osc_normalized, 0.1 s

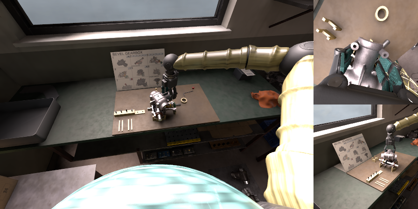R 730 -100 148, 0 -1 -100, -85 -53 1, 70. Base. Head -2 49. Camera 129 -3 735, 66 -2 -75, -3 -100 0

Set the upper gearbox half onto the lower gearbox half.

[-0.059, 0.037, -0.023, -0.006, 0.000, -0.176, 0.29, 0.000, 0.000, 0.000, 0.000, 0.000]
